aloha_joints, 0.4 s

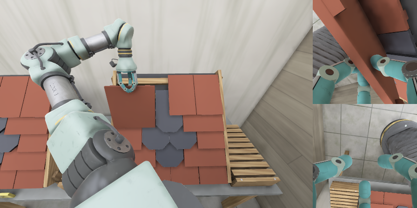R joints 15 123 -10 110 -90 104 34, 299 -494 1284, 0 0 -100, -56 83 0, 41, tips 0 -29 147, 25 14 147, -25 14 147. L joints 42 110 -26 102 -115 140 9, 232 542 1266, -11 -17 -98, 54 82 -20, 5, tips 0 17 146, 4 -5 145, -6 -5 144. Torso joints 500. Base. Head 56 38. Camera 72 74 1548, 45 65 -62, 82 -57 0
[0.730, 1.918, -0.457, 1.784, -2.003, 2.439, 0.153, 0.03, 0.000, 0.017, 0.146, 0.004, -0.005, 0.145, -0.006, -0.005, 0.144, 0.263, 2.154, -0.175, 1.911, -1.566, 1.808, 0.598, 0.29, 0.000, -0.029, 0.147, 0.025, 0.014, 0.147, -0.025, 0.014, 0.147, 0.500, 0.000, 0.000, 0.000, 0.969, 0.662]

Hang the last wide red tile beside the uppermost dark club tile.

[0.627, 1.855, -0.423, 1.639, -2.084, 2.335, 0.096, 0.17, 0.000, -0.010, 0.129, -0.025, 0.014, 0.117, 0.019, 0.012, 0.120, 0.263, 2.154, -0.176, 1.911, -1.567, 1.807, 0.598, 0.29, 0.000, -0.029, 0.147, 0.025, 0.014, 0.147, -0.026, 0.015, 0.147, 0.500, 0.000, 0.000, 0.000, 0.967, 0.662]
